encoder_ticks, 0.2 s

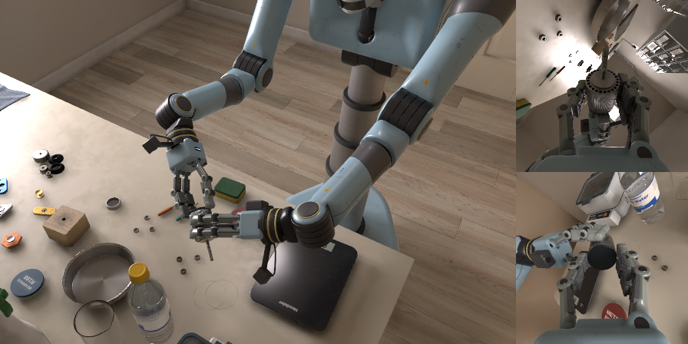R joints 24 4 85 56 -63 167, 637 -107 158, 60 70 -39, 39 -68 -62, 43. L joints 46 -11 41 -118 63 40, 663 -84 140, 29 -90 -33, 63 -8 77, 43. Torso joints 441. Camera 1063 297 835, -60 -37 -70, -53 85 0
2324,2090,3011,2680,1334,3949,43,2575,1917,2514,707,2769,2500,43,441

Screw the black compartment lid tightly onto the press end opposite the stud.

2325,2090,3011,2681,1334,3950,31,2574,1917,2514,708,2770,2500,31,441
